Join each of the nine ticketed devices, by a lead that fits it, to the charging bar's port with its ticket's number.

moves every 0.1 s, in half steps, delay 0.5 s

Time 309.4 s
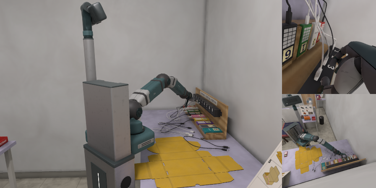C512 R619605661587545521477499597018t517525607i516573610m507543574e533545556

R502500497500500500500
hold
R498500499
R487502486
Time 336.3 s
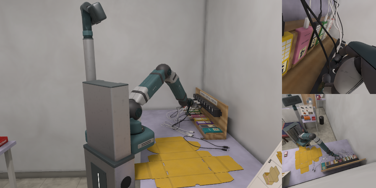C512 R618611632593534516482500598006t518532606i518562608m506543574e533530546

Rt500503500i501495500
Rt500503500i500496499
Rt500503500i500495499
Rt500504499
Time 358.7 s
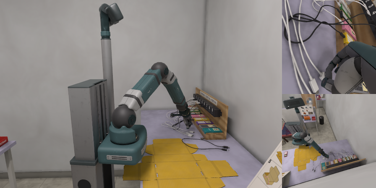C512 R586641587517598492547499588000t518540606i519552607m507543572e525526517

R498520499
R500512500500500500500
R500504500
hold
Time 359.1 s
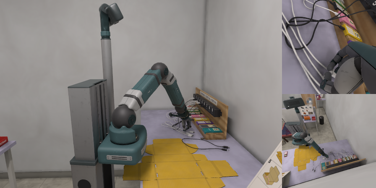C512 R581645586502600499563500577000t518536606i518558608m507543574e525527518

hold
Rt500505501i500496501
R500500500
Rt500505500i501495500
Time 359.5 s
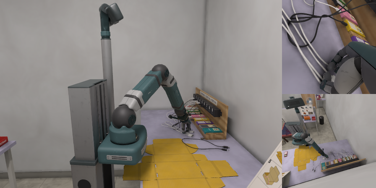C512 R580649586501600500566500576001t518535606i518559607m507543574e526529519

Rt500504499i501494499
hold
Rt500503500i501495499
R501500498t500502498i500497498
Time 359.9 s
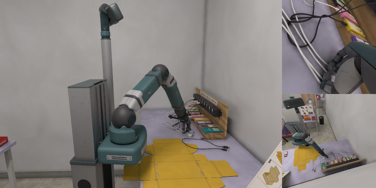C512 R580649586501600500566499576000t518537607i518557608m507543574e526529519

R500488500t501507495i501492495m500500498
R500474504498496499500t501512492i502488492m500500497
R507472525495484491500t502513492i503487492m500500497
R513484547491472485500m500500497
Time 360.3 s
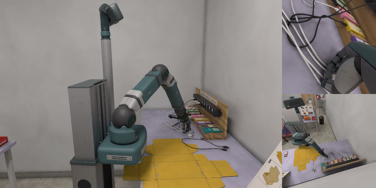C512 R580649586501600500566500576000t518540607i519554609m507543574e526529519

R514496560488464482500m500500497
R513500564488462478500m500500497
R514508551491466479500m500500497
R514518534492474482500m500500497
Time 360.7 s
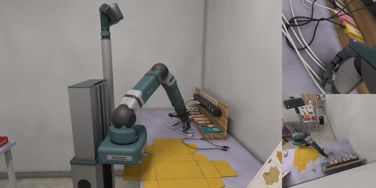C512 R580645587502600499564500577000t518540606i519553608m507543572e525527518

R511520520495484487500m500500497
R509518510497490492500m500500497
R505512504500496496500m500501498
Rm500501498
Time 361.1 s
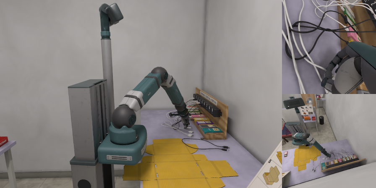C512 R584644599517598492541500591000t518540606i519552608m507543568e525533523

hold
R501502498500500500500m500501499
Rt502512493
Rt502509495i502492494m500500501
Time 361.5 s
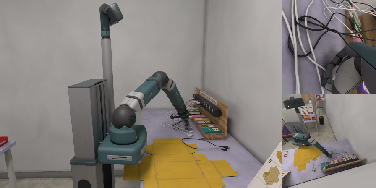C512 R587648603526596491531500595000t518540606i519552608m507544564e526539526

Rt500499499i500502498m500498504
Rt500490501i499511500m499499509
Rt500488502i498513500m499499510
Rt500488503i498513501
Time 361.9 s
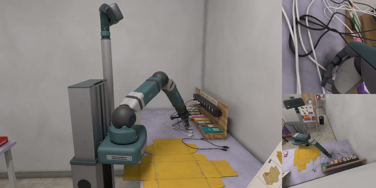C512 R587648603527596492530500595000t518541606i519552608m507545563e526539526

R500500500t500493501i499509500m500500502
Rt500495499i499503500m500500501
Ri500499500
R500484500i500499500
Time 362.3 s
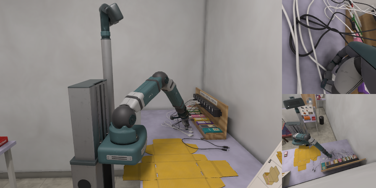C512 R587648603527596492530500595000t517536606i519558607m506543569e526540526

R501464498499498497500t501505499i501496499m500500499
R506454500499486487500t501511497i501492497m500500497
R514458502498474473500t500500501i500499500m500500499
R518468503496466462500t500497501m500500502
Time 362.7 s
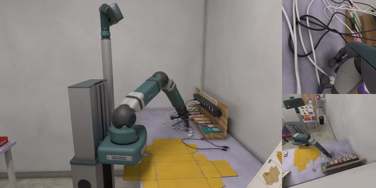C512 R587648603526596492531500595014t517527607i517568607m506543573e526540526

R521478502496464457500t499496502m500500502
R517486501494470461500m500501502
R515490500496478468500
R509494499497486481500
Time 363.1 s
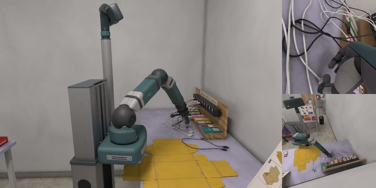C512 R588641603534594493524499597005t518532605i518562606m506543572e525536525

R504498500499494493500
R500500500
R500500500500500500500
hold
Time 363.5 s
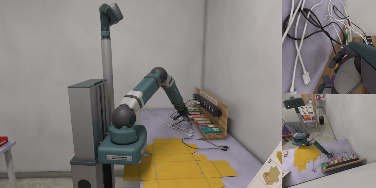C512 R593636604560580501500499600011t517529607i517566607m506543574e524533523

R499510491
R496528477500502500500
R495540474
R495542481502502501500
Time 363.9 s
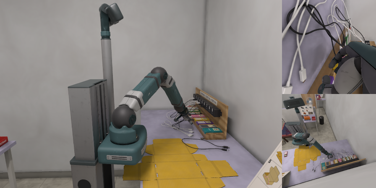C512 R594636604564576503496500600011t517529607i517566607m506544574e525533523

R497536490
R499524502
R501516509
R500508515500498500500
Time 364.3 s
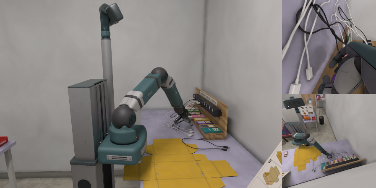C512 R594639601565576502496500600011t517529607i517566607m506544574e525533523

R499506517
R498508516
R498506510500498500500
R500504504
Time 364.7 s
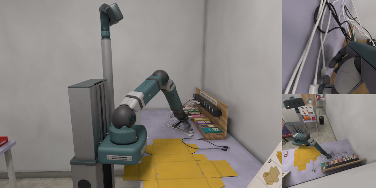C512 R593646600564577502497500600011t517529607i517566607m506544574e527537525

Rt501499500
Rt502499500i500500501
hold
R500502500t501505500i500496501
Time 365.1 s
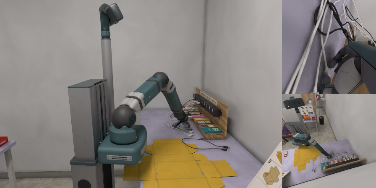C512 R593648604564577503496500600011t516529606i517566607m506544574e527540526

hold
R501502498i501495500
Ri501495500
Ri500495500
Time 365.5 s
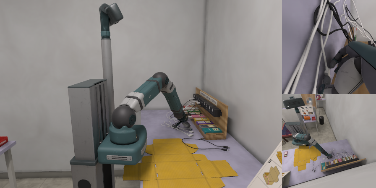C512 R593648604564576503496500600011t517528606i518565607m506544574e527540527

Rt500498500i500495500
Ri500499500
R499490497t501507496i501493496m500500498
R498468499t502515493i503487492m500500497
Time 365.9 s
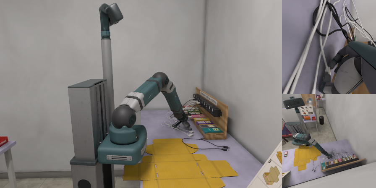C512 R593647604564576503496500600005t517533606i518562608m506544574e527540527

R497442503t502517491i503485490m500500497
R496424505499498497500t501512494i502488493m500500497
R498424506500496496500t501507497i502492496m500500497
R498438504m500500497
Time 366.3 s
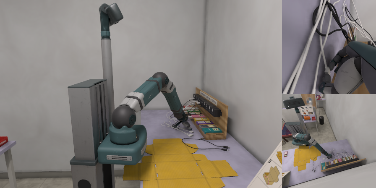C512 R593647604564576503496500600005t517531606i518558608m506544574e527540527

R501460503501498498500i502492495m500500497
R500482500t500507496m500500497
hold
Rm500500497
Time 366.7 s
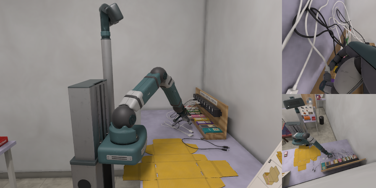C512 R592634605565576504494500600002t518534606i518558608m506544571e524533524

hold
R504512500503500499500
R511534500506502496500t500507497m500501498
R520546499510504496500
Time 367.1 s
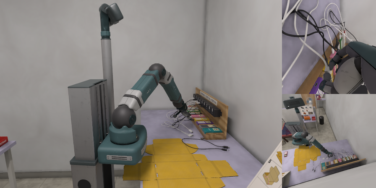C512 R592627606566575505493500600002t518534606i519558608m506544567e522528521

R526546500510506496500
R528532501508504497500
R528514501503504497500
R522504500
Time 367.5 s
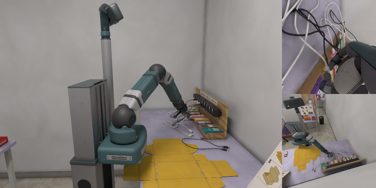C512 R593629606567574505493499600002t518534606i519558608m506544564e522528522

hold
hold
hold
R507498499
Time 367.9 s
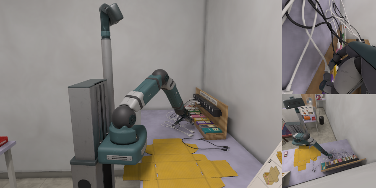C512 R598637606569572507497493600002t518534606i519558608m506545563e526536524

R512498498500502500500
R513500499
R513500501500502500500
hold
Rt500508496i501491495
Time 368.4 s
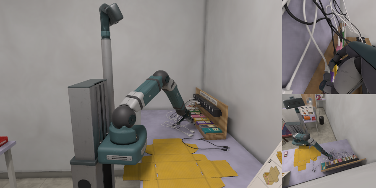C512 R600638606569572507497493600002t518534606i519558608m506545563e527538524

Rt500510495i501489493
Rt501512494i502487492
R503500499t501515492i503485490
R504500500t501516491i504483489
